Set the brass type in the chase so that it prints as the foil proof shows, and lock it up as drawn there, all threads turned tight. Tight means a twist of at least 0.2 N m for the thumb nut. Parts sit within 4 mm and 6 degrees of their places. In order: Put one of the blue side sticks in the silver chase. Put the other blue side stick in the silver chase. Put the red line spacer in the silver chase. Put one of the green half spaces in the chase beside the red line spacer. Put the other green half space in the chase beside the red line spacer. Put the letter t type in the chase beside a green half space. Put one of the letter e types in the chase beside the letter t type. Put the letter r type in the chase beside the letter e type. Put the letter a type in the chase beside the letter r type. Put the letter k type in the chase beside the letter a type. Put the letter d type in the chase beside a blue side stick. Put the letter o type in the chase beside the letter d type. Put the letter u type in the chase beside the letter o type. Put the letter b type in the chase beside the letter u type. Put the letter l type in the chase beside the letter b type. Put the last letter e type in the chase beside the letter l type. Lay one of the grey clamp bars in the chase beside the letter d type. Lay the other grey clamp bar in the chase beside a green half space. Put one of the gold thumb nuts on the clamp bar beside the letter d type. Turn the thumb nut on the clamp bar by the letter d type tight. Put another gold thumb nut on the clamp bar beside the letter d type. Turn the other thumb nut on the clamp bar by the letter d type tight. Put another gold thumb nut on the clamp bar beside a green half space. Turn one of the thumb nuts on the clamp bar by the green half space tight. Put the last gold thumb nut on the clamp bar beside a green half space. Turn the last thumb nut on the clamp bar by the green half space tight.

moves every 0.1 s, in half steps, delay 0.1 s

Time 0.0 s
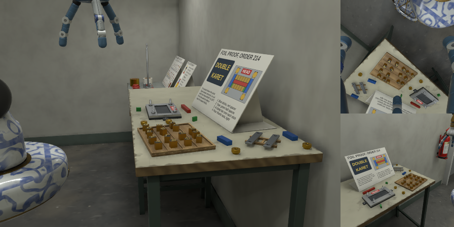C516 R455506441501600500461500592142t500418647i571541647m429541647e375455430

hold
B502502499
B508507495
B516514489
B523521484
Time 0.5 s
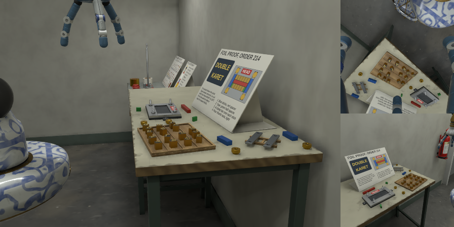C516 R457506444501600500462500593142t500418647i571541647m429541647e377455434

B530527480
B537532476
B543537472
B546540470
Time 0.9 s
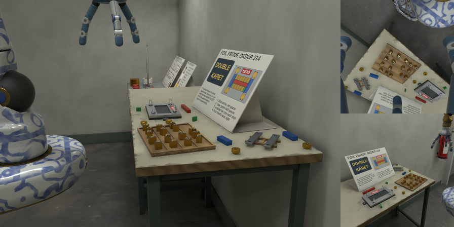C516 R465506454501600500468500595142t500418647i571541647m429541647e383455446

B548542469
B549543468
B549542468
B547540469
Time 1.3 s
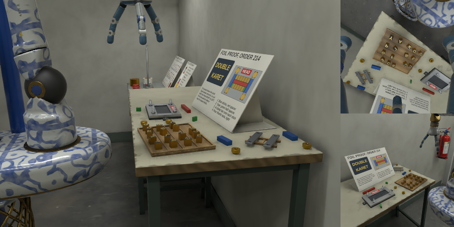C516 R482506472501600500478500598142t500418647i571541647m429541647e401455475

B543537471
B538533475
B532529479
B526523483
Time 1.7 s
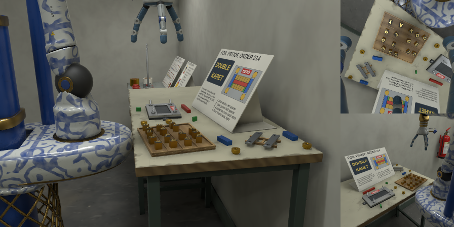C516 R495506483500600500485500599142t500418647i571541647m429541647e414455492

B518516488
B510509494
hold
hold
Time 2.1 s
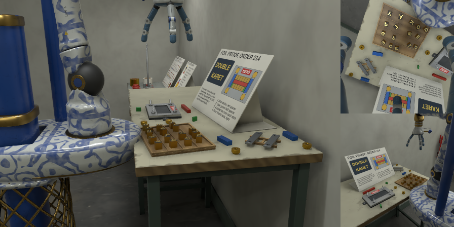C516 R499506487501600500488500599142t500418647i571541647m429541647e419455498

hold
hold
hold
hold
R512514499500504500500t500505500i495497500m505497500
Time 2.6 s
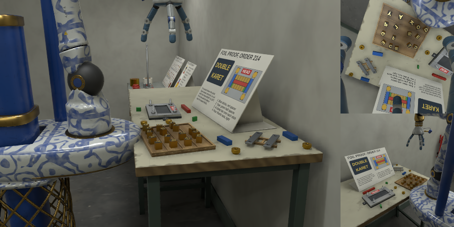C516 R499506487501600500487500599142t500418647i571541647m429541647e419455498

R524532499500510500500t500511500i491495500m509495500
R544554499500520500500t500512500i490494500m510494500
R559572498500532500500t500510500i491495500m509495500
R569584498500544500500t500507500i491495500m509495500
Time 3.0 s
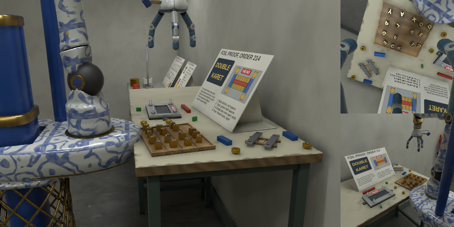C516 R504513486500600500495500600128t500428647i562536647m438536647e423455497

R572588498499550498500t500505500i491495500m509495500
R570586499499556498500t500505500i491495500m509495500
R569586498500560497500t500506500i491495500m509495500
R569586498500562497500t500507500i491494500m509494500
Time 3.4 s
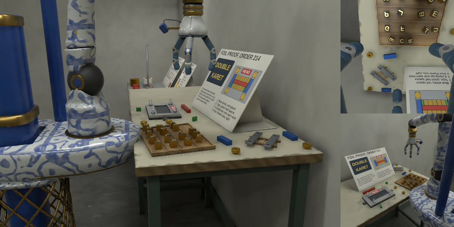C516 R520533486499600500535500594104t500437647i551529647m449529647e443455492

R569586498499562498500t500508500i491494500m509494500
R570586499499560498500t500508500i490494500m510494500
R570588499500558497500t500508500i490494500m510494500
R566590497500552497500t500508500i489494500m511494500
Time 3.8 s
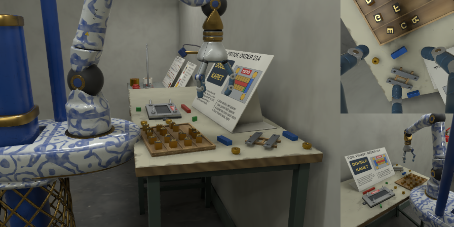C516 R535552485499600500572501569081t500446647i540523647m460523647e462459489

R560594497498548497500t500508500i494497500m506497500
R544590499498536497500t500511500i495497500m505497500
R526578501500524497500t500512499i496498499m504498499
R513558500500512497500t500503499i495497499m505497499
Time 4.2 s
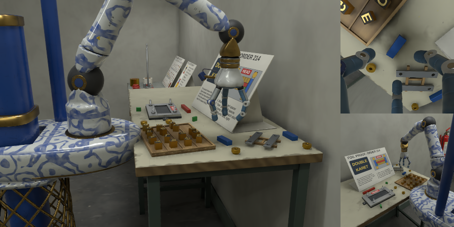C516 R546571485499600500589501545061t500458647i532518647m468518647e477467488

R504540499t500511497i483491494m517490494
R500520500t500504500i499500500m501500500
Rt500509498i491495497m509495497
Rt500499502i508504503m492505503
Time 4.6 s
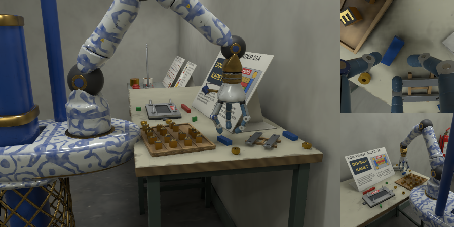C516 R547578485500600500591500542041t500467645i523513645m477513645e480469488

Rt500499501
Rt500494502i493496502m507496502
Ri493496502m507496502
Rm507496502
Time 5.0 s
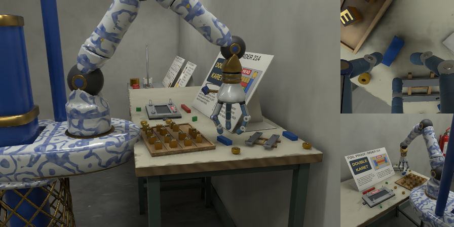C516 R547578485500600500591500542044t500465647i523513647m477514647e480469488

Ri492496501m508496501
Ri492495500m509495500
Ri491495499m510494498
Ri491495498m509495498
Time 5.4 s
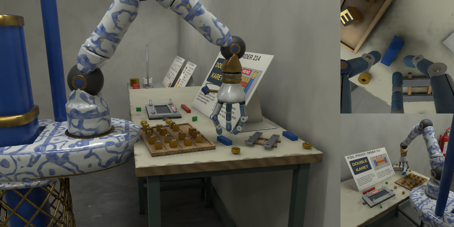C516 R547578485500600500591500542031t500463647i514508648m486508649e480469488

hold
Rm503498499
hold
hold
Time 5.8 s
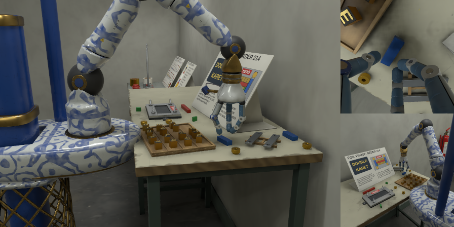C516 R547578485500600500591500542020t500463647i507504647m492504647e480469488

R498508501
R498516504500502500500
R496526505
R498528504
R500524503
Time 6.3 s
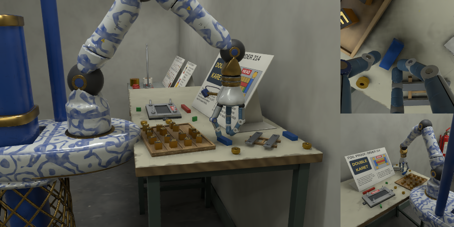C516 R546581486500600500591500541020t500463647i507504647m492504647e481470488

R498518501
hold
hold
R500500500
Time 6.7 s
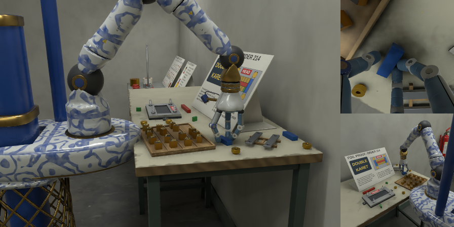C516 R546585486500600500591500541020t500463647i507504647m492504647e483471488

hold
Rt500511500
hold
hold
Rt500505499
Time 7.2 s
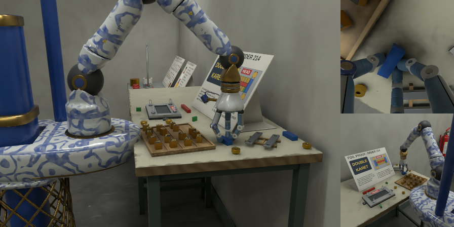C516 R546585486500600500591500541015t500471648i507505647m492505647e483471488

Rt500506498i499499500m501499500
Rt500508496i499498499m502498499
Rt500509496i499496499m503496499
Rt500509496i499495498m503495498
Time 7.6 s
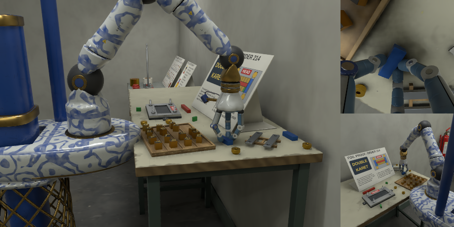C516 R546585486500600500591500541014t500474646i507506647m493506647e483471488

Rt500509496i499493497m504493497
Rt500509497i498492497m504492496
hold
hold
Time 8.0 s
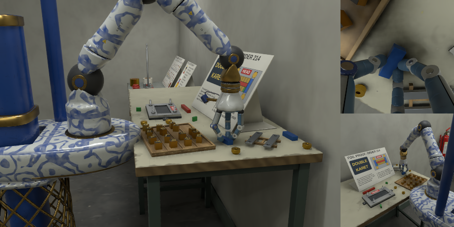C516 R546585486500600500591500541013t500473646i508505647m494505647e483471488

R500482500
R498460501
R494430509500494500500
R486414521501486502500
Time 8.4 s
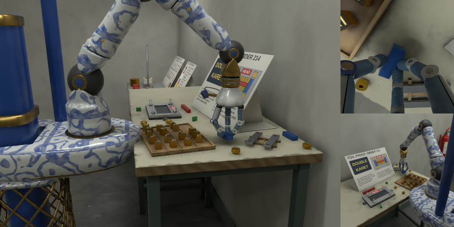C516 R546577487500600500591500542013t500473646i508504647m494504647e479468488

R468428550501476502500
R450454579500466500500
R441480593500460500500
R439494595501456502500
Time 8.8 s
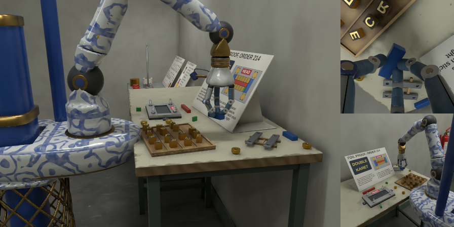C516 R537567501501600500579499561013t500473646i508504647m494504647e467461493

R438500593500452503500
R438500593500450503500
R439500595501448502500
R441500593501448502500
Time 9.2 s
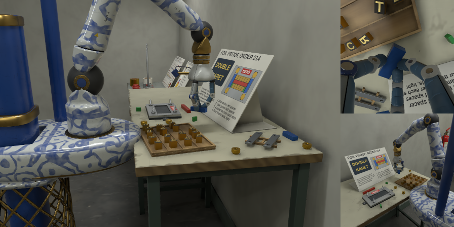C516 R524567522500600500551500586013t500473646i508504647m494504647e460459497

R439500592501448502500
R439498592501448502500
R439498595501452502500
R439500597503454500500
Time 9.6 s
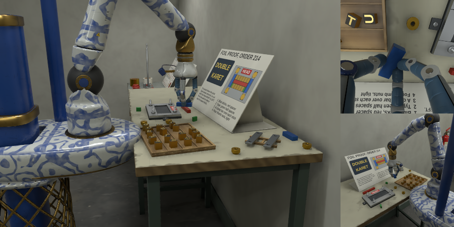C516 R512566539500600499520501598013t500473646i508504647m494504647e457458500

R439500597503458500500
R438500593500464500500
R446506581500474500500
R457514566501482502500
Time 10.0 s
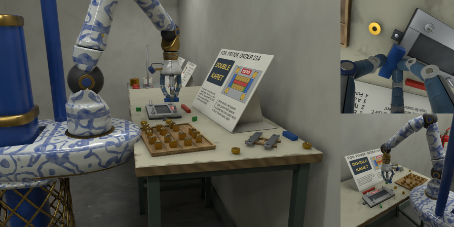C516 R498567561500600499490501599013t500473646i508504647m494504647e458459507

R476520541
R487524520
R496516505
hold
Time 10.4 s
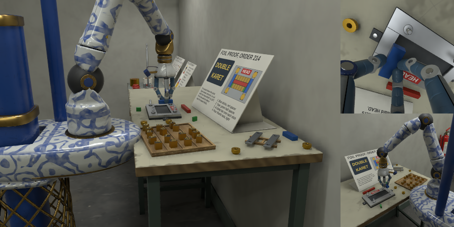C516 R494571567500600500486500599013t500473646i508504647m494504647e461461511

hold
hold
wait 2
R498500501502500499500
R495504504503502500500
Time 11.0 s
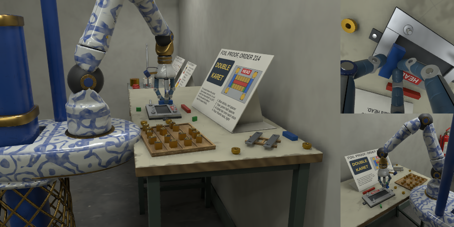C516 R494571567500600500486500599013t500473646i508504647m494504647e461461510

R492506506504504499500
R493506508506506501500
R494506505
R497508502
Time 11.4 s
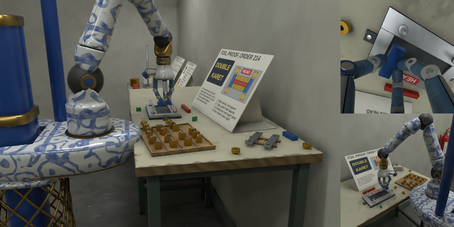C516 R493573569500600503490497599013t500473646i508504647m494504647e461461510

R498510501
R500510500
R500510500
R500512500
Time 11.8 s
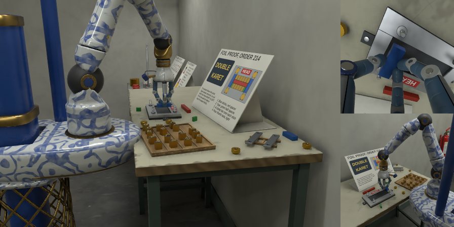C516 R493575569500600503490497599013t500473646i508504647m494504647e462461511

R500512500
R499510498
R499510498
R500510500
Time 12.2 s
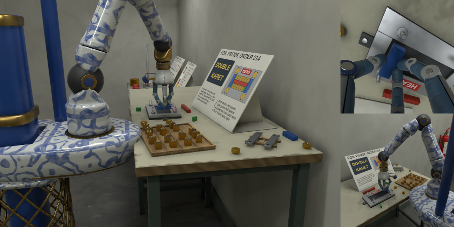C516 R493577569500600503490497599013t500473646i508504647m494504647e463462512

R502510499
R502510499
R500510500
R500510500
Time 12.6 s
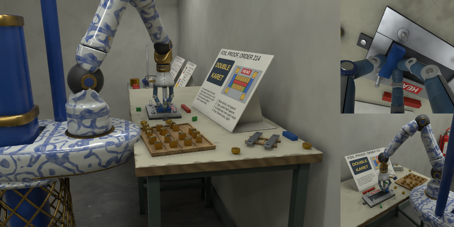C516 R493580569500600503490497599013t500473646i508504647m494504647e465463513

R500508500
R500504500
R500502500
hold
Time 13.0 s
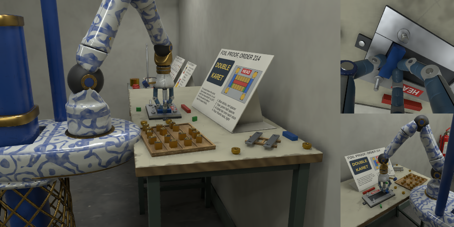C516 R493581569500600503490497599013t500473646i508504647m494504647e465463514

hold
Rt500495500i499500500m499499500
Rt500484500i498500500
Rt500484499i497500500m498499500
Rt500486499i498500500m499499500
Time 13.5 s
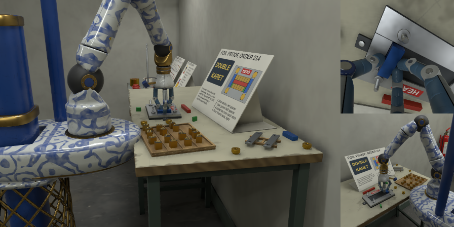C516 R493581569500600503490497599017t500467647i508504647m493504647e465463514

Rt500499500i499500500m501500500
Rt500505501i500500499
hold
Rt500504500
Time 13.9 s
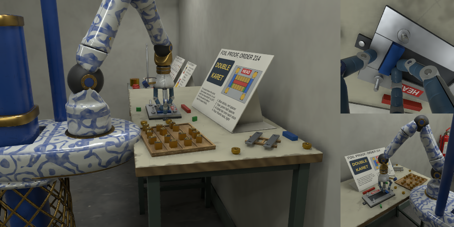C516 R493581569500600503490497599023t500458646i507504647m492504647e465463514

hold
Rt500501500
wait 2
R500498500
R498492501
R498478501
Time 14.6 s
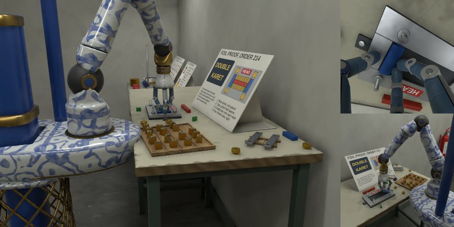C516 R493581569500600503490497599020t500462647i507504646m492504647e465463513

R503462498500504500500
R514446482500514500500
R526436462500526500500
R542452440500542500500
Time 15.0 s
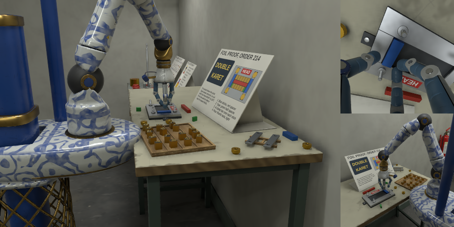C516 R495572566500600504496496600020t500462647i507504646m492504647e458459508

R553478424500556500500
R555494420500566500500
R553498421500572500500
R550500424500574500500
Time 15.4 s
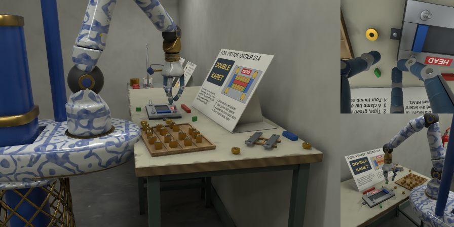C516 R504567553501600504531496595020t500462647i507504646m492504647e455458504

R551500428500576500500
R548500431500580500500
R546500432500582500500
R546500435500582500500
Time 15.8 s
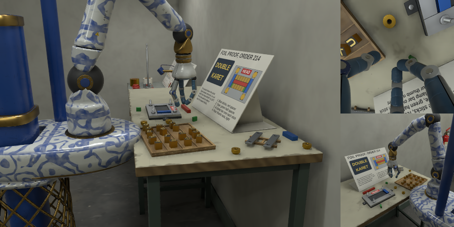C516 R514567537503600504578496563020t500462647i507504646m492504647e456458501

R546500435502584499500
R546500435502586499500
R543500437502584499500
R541500438502584499500
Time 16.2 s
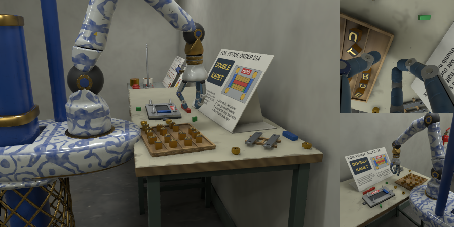C516 R525567521505600503600495498020t500462647i507504646m492504647e459458499

R543498437504586499500
R544498439504586499500
R543500437504586499500
R543500437503586498500
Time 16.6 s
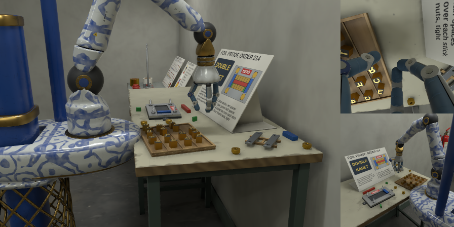C516 R533567510506600503584497446020t500462647i507504646m492504647e462460498

R543500437505586496500
R545500440506586498500
R547500443506586498500
R558500451506584498500
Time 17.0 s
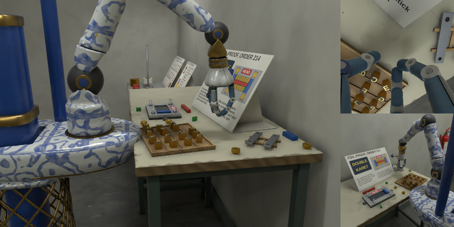C516 R544567495508600503528500404020t500462647i507504646m492504647e470463497

R565500460506584498500
R574500478507584500500
R581500494506582498500
R585500505506580498500
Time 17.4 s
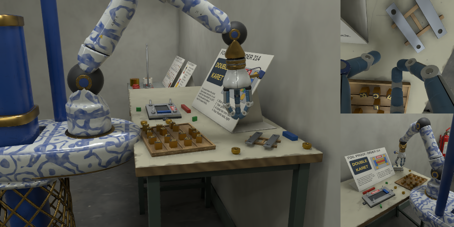C516 R558567488510599502467505406020t500462647i507504646m492504647e481470499

R585500513508576497500e557546515
R589500515508574497500
R594502514508572497500
R594512514508566497500
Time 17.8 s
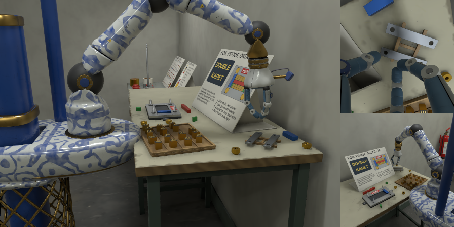C516 R574567490511599501426509433020t500462647i507504646m492504647e491478501

R588522513508558497500
R564542509505546496500
R538554506505532496500
R515548503502518496500
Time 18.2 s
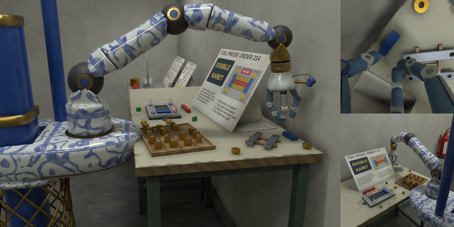C516 R593574492513599501404512473020t500462647i507504646m492504647e506497503

R504536499
R500518500
hold
hold
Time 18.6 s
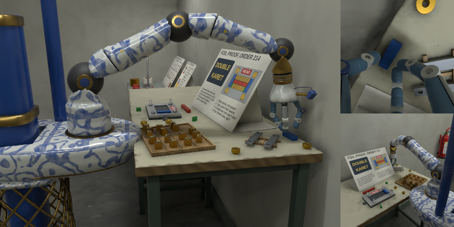C516 R594580492514599501403514478020t500462647i507504646m492504647e507499503

hold
R504506502
R506512501
R506520501501498502500
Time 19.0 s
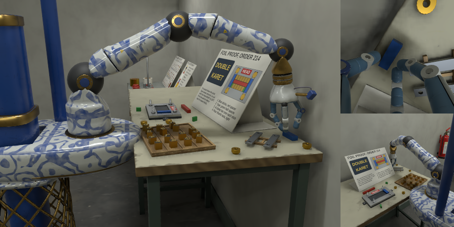C516 R594581492514599501403514478020t500462647i507504646m492504647e507499503

R504524499
R503522500
R500514500
R500506500
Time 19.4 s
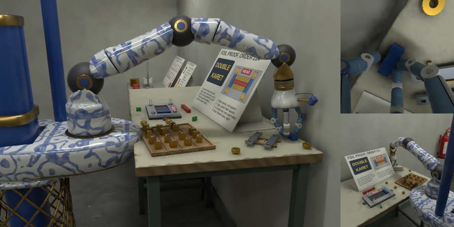C516 R595586493513599501403513477020t500462647i507504646m492504647e509503503

hold
hold
Rm501500499
Rt500510500m500501499
Rt500511500m501500499
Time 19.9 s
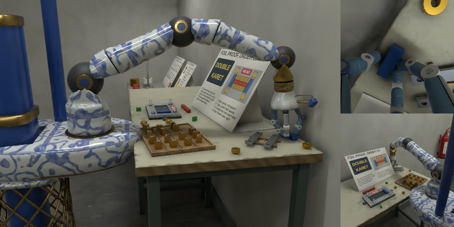C516 R595586492514599501404513477019t500464647i507504646m492504647e509503503

Rm501500500
Rt500506499
Rt500508499i500499500
Rt500510498m502498500
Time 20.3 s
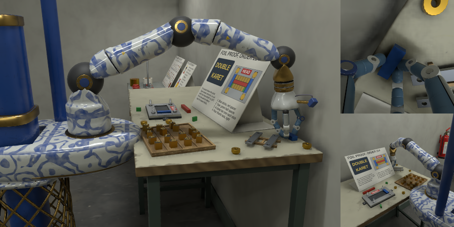C516 R595586493514599501404514477015t500472647i507505647m492505647e509503503

Rt500511497i500497500m502497499
Rt500510496i499495500m503495498
Ri499493499m503493497
Rt500509495i498492498m503492496
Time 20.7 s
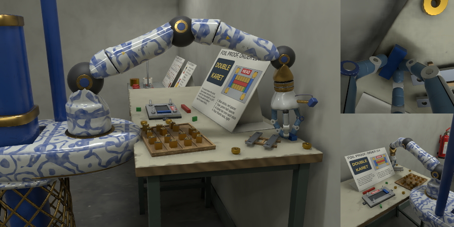C516 R595586493514599501404514477014t500474647i507506648m493506647e509503503

hold
hold
hold
R500482500
